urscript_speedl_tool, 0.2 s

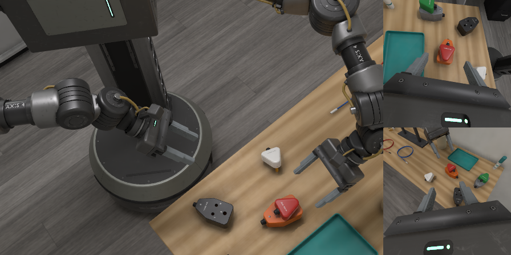R -104 904 467, 78 60 -19, -10 -17 -98, 58. L 174 1029 410, -64 72 -29, -41 0 91, 86. Camera 1154, -10 86 50, 99 11 0

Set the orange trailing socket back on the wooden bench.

speedl(in_tool([0.000, 0.000, 0.000, 0.00, 0.00, 0.00]), a=5) # right
rq_move(121) # right
speedl(in_tool([0.035, 0.000, -0.092, 0.00, 0.00, 0.00]), a=5) # left
rq_move(55) # left
